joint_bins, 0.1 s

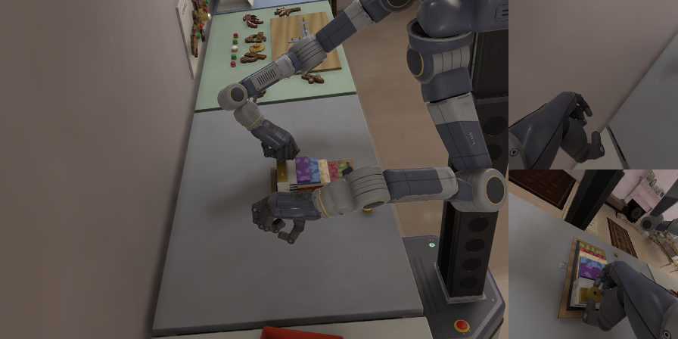R joints 0 58 -61 48 81 -104 -115, 441 6 63, 0 0 -100, -93 37 0, 13, tips 17 27 107, 17 67 108, 7 43 74, -10 40 66, -21 39 59. L joints -73 -33 110 104 71 -55 -52, 468 438 192, 53 10 -84, -82 29 -49, 18, tips 17 -24 107, 17 -70 108, 6 -44 74, -10 -40 66, -21 -39 60. Torso joints 619. Base. Camera 390 1211 944, 9 -80 -60, -99 -1 -14

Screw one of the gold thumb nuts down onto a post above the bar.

128 128 128 127 128 128 128 26 128 126 127 128 128 128 128 128 128 128 128 128 128 128 128 128 128 128 128 128 128 128 49 128 128 128 128 128 128 128 128 128 128 128 128 128 128 128 128 128 128 128
